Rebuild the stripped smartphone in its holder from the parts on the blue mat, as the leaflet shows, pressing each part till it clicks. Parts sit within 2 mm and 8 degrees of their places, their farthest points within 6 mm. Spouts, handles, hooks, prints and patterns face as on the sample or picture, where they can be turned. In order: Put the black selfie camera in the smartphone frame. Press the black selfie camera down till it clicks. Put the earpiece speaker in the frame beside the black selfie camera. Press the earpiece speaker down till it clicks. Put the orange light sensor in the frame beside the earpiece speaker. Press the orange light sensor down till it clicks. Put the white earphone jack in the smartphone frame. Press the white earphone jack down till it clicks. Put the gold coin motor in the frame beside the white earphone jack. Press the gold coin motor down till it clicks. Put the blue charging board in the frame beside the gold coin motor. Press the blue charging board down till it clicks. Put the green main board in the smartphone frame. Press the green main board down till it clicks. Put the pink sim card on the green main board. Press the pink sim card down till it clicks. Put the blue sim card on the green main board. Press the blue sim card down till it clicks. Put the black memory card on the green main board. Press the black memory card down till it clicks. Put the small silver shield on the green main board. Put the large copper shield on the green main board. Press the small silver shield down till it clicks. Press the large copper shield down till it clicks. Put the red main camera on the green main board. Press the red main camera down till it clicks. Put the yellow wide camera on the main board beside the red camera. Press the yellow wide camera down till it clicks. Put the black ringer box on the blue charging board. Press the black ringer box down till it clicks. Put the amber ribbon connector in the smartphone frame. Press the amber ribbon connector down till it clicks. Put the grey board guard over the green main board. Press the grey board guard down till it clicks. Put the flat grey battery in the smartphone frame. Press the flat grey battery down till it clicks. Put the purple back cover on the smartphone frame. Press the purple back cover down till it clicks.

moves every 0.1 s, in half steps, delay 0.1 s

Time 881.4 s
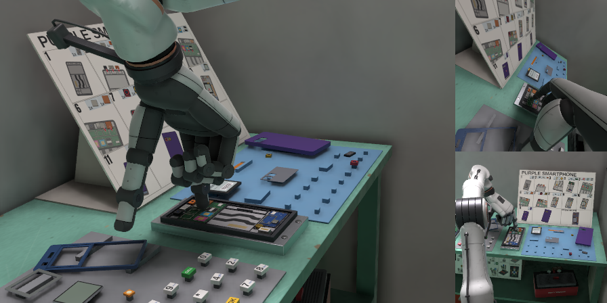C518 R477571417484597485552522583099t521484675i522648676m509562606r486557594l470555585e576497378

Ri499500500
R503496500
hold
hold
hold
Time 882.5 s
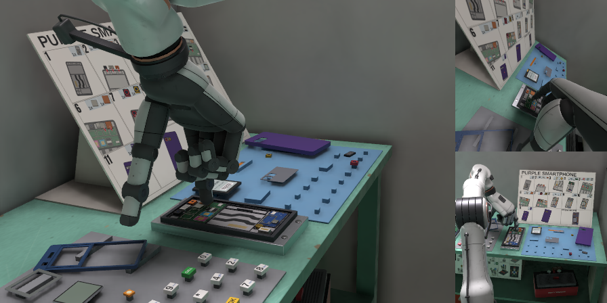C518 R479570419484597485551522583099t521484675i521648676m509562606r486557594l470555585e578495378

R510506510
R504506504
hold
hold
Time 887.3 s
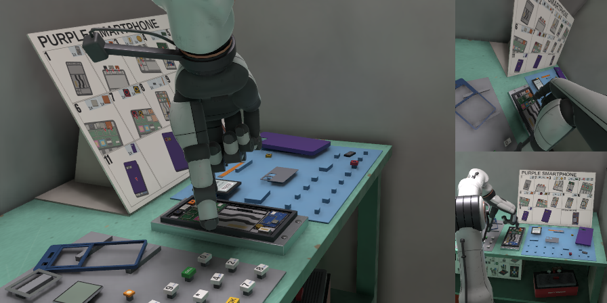C518 R491568417507599487495513599094t521488676i522645677m509562606r486557594l470555585e593487375

R525494506496470501500
R524494508496470501500
R524494510493472501500
R524494510493470501500
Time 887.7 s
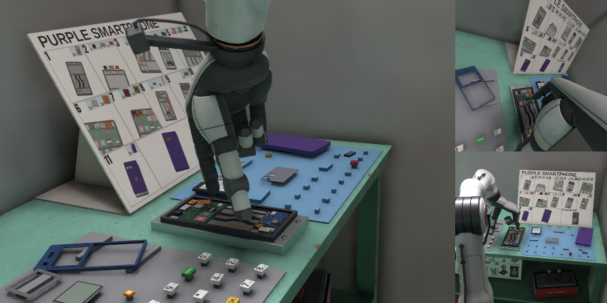C518 R497567418511598485469518593094t521488676i522645677m509562606r486557594l470555585e604484374

R524492513493470501500
R522494515494470503500
R521496516494470503500
R521494516493470501500
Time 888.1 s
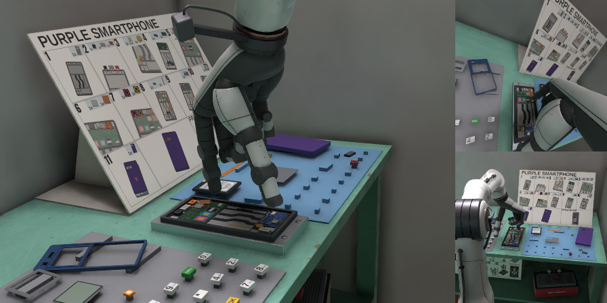C518 R501566421514598483447522582094t521488676i522645677m509562606r486557594l470555585e611482374

R519496517491470503500
R518496519491472503500
R518496519493472504500
R518496519493470504500
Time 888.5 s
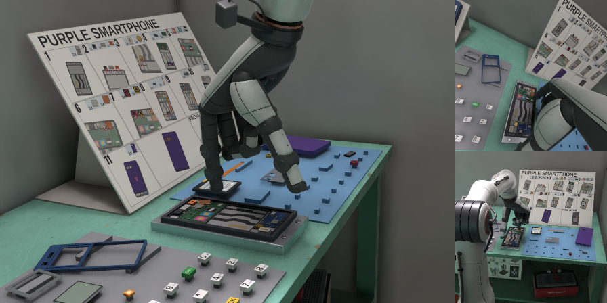C518 R505566425517597481430526567094t521488676i522645677m509562606r486557594l470555585e614482375

R515496519494474503500
R508498512496486501500
hold
R503498500500500500500
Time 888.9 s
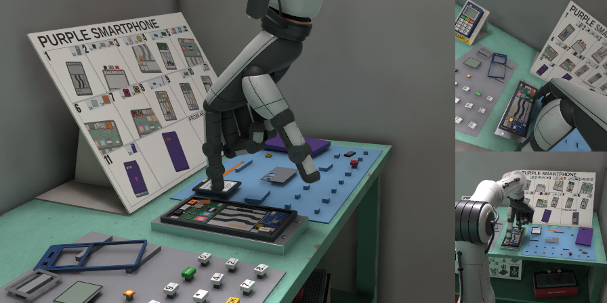C518 R507566428518596480422527556094t521488676i522645677m509562606r486557594l470555585e614482376

R503498500
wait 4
R501500499
hold
hold
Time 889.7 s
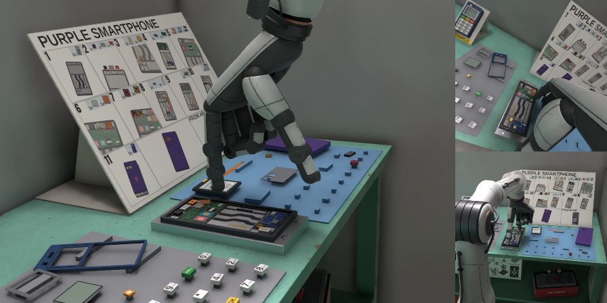C518 R507566427518596480422527556094t521488676i522645677m509562606r486557594l470555585e614482376

hold
R501510499t500497499i500502499
R500522497t500496499i500504499
R500524497
R500514500
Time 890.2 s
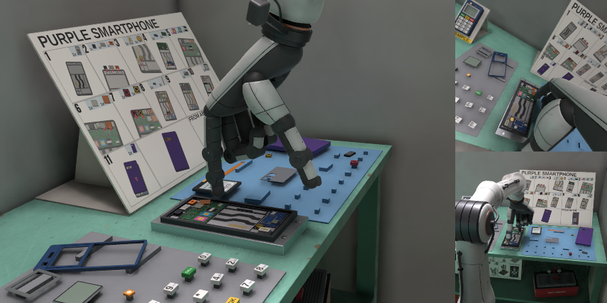C518 R507568427518596480422527557097t521486675i522647676m509562606r486557594l470555585e614482376

R501506501500500500500
hold
R500500500
R497500497
